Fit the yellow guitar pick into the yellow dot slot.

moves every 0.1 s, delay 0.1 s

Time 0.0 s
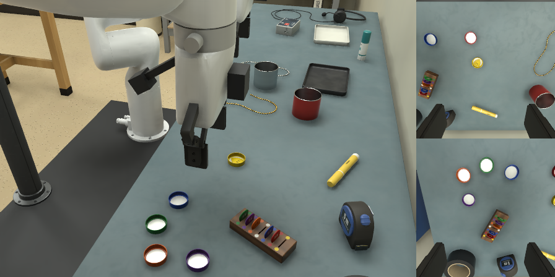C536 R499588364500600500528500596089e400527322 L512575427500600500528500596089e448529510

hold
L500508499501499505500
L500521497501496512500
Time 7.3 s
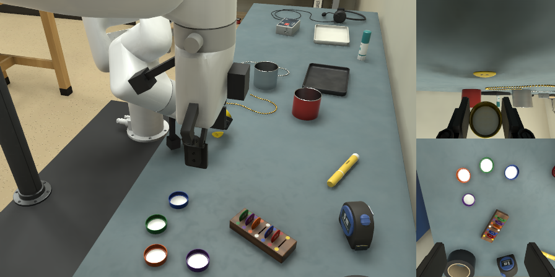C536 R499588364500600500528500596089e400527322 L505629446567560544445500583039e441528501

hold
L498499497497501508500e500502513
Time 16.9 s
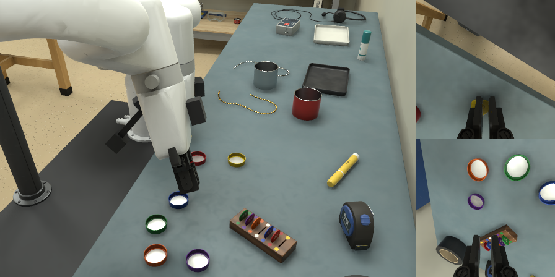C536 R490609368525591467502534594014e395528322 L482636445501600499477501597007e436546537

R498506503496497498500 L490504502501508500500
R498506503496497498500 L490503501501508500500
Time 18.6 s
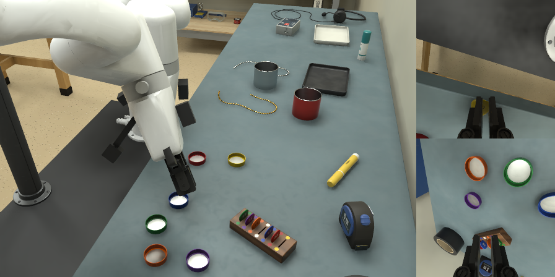C536 R489614371534585460496544590014e397527324 L473636445500600500498500600007e440552544

hold
hold
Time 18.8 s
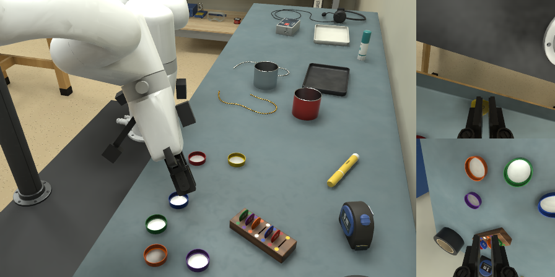C536 R489614371534585460496544590014e397527324 L472636445500600499498501600007e440553545

L499503501
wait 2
R497507507494495497500 L500495501
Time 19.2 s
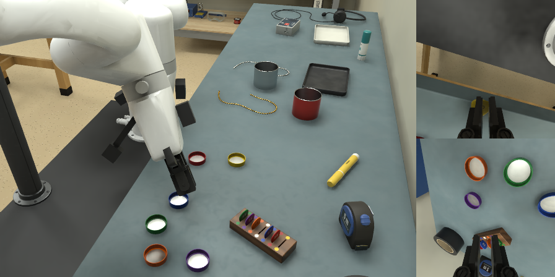C536 R489614371534585460496544590014e397527324 L472636445500600500498500600007e440553546

R494513514488491494500 L501485501
R492516520485488493500 L506468502
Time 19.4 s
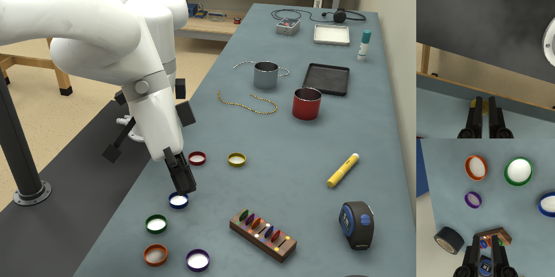C536 R489614372536584459495546589014e397527324 L471636446500600500498500600007e440553546

R494511520486489492500 L511455506
R493511523486488492500 L514448509500500500500
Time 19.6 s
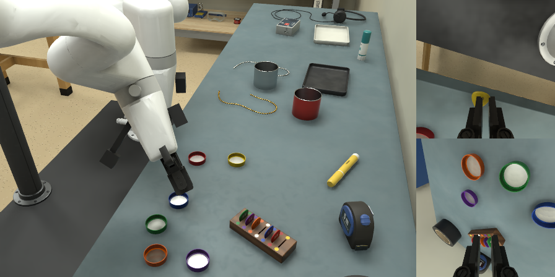C536 R487617375542579455492553584014e400527328 L472633446500600500498500600007e440555547

R492511526486488492500 L515446511
R492510527486489492500 L515445511
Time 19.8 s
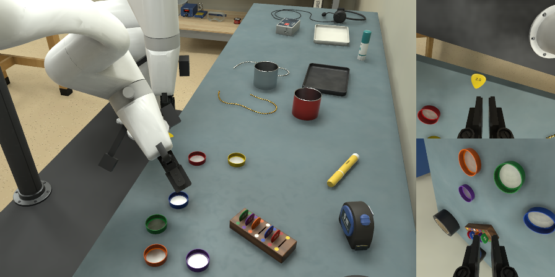C536 R486620380552570450487564576014e403526332 L475620448500600499498501600007e438558549

R491509530486489492500 L515444511
R491508532486488492500 L515444511
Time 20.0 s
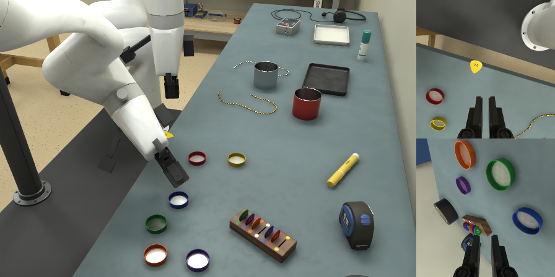C536 R484622385559562448486571569014e407526337 L478609450500600499498501600007e438558549

R491507533486489493500 L515446511
R489507536486489493500 L515446511
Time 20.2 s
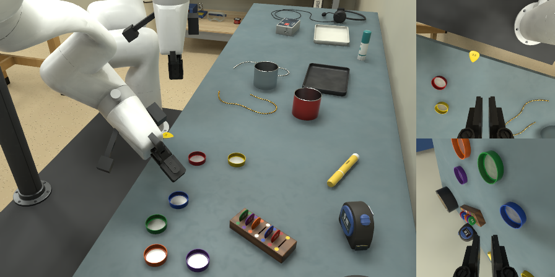C536 R483623390565555448485577562014e411527343 L480601452500600499498501600007e438556548

R488506539486489492500 L516444511
R487506540486488491500 L516444511
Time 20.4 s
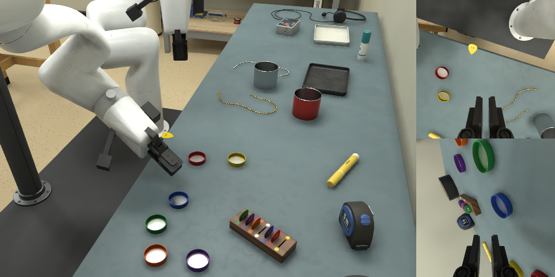C536 R481625399573545448484584551014e416529351 L484588455500600499498501600007e439554546

R487506542486489492500 L514449510
R486506544486489492500 L509468507
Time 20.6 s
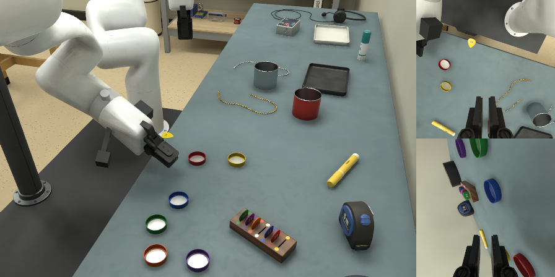C536 R478626407579536451485590541014e419533359 L487576457500600499498501600007e440550543

R484507548485489492500 L504486503
R482507550485488492500e497531545
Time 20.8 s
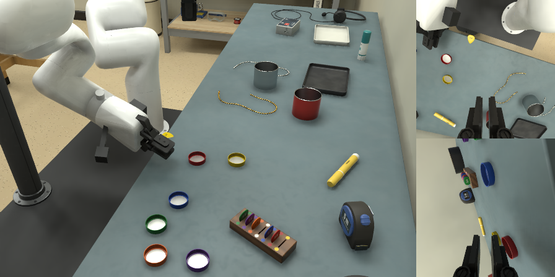C536 R475627416584527454487594532014e422538368 L489568458500600499498501600007e441548541

R481507552485488491500
R480507552486488491500
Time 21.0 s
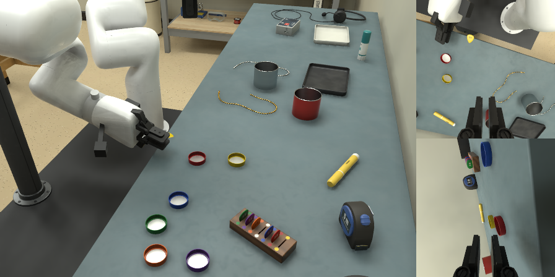C536 R472628423588520457489597523014e422544377 L489568459500600500498500600007e441548541

R481511549487489492500
R486521538490492494500
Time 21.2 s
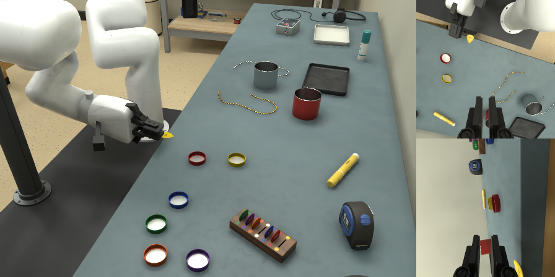C536 R467630437593509464495599510014e420551385 L489568459500600500498500600007e441547540

R493532523493495496500
R500525508
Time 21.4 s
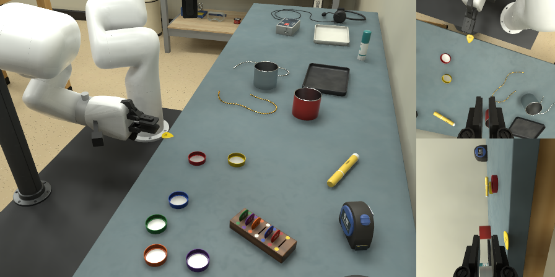C536 R464633445595503470498600503014e417558391 L489568459500600500498500600007e441547540

R501510503
hold
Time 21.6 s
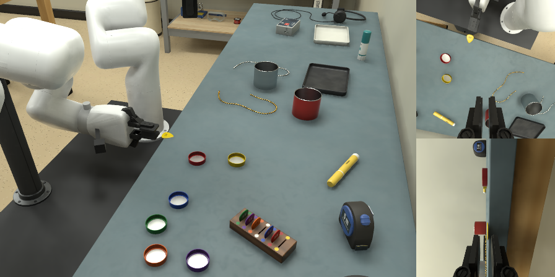C536 R463639447596500471500600500014e417564395 L489568459500600500498500600007e441547540

hold
hold
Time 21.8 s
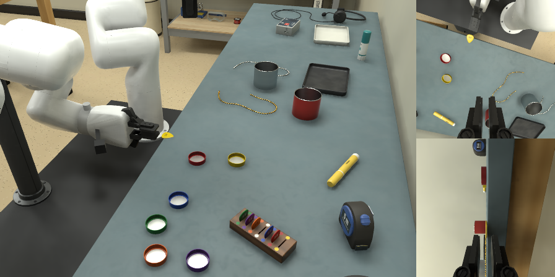C536 R463640448596500471500600500014e416564395 L489568459500600500498500600007e441547540

R500500500
R501500500
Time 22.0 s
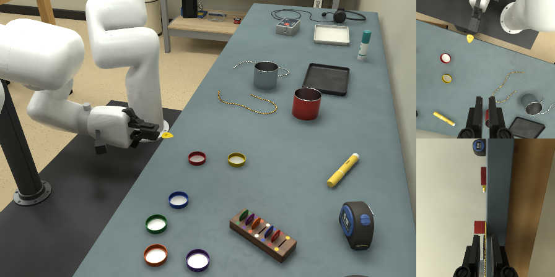C536 R464640448596500471500600500014e417564395 L489568459500600500498500600007e441547540

R505500498500499500500
R510500497
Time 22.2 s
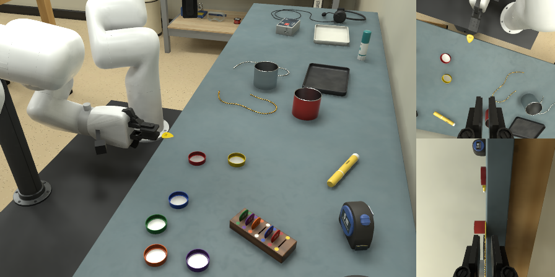C536 R464640448596500472500600500014e417564395 L489568459500600500498500600007e441547540

R513500496
R512500496
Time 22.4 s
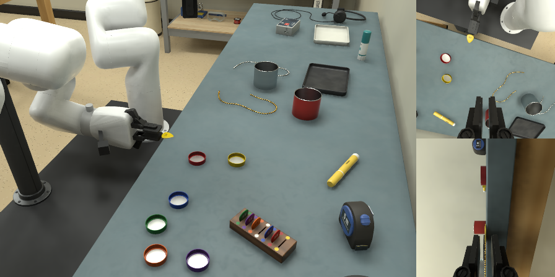C536 R465640447596500472500600500014e417563395 L489568459500600500498500600007e441547540

R507500497
hold
